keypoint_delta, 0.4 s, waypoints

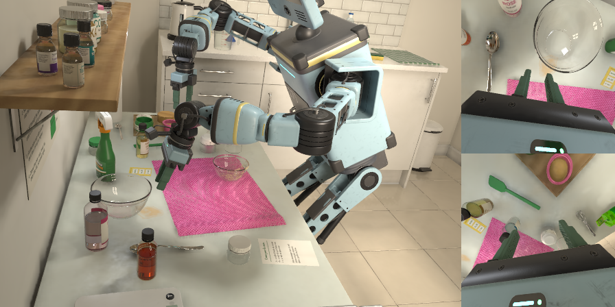R -122 542 1545, 1 100 1, 42 -1 91, 81. L -127 592 1030, -33 94 -8, -25 0 97, 30. Base. Camera 714, 5 43 90, 99 -10 0

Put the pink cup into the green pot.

R500500500 L500500500 B518440498
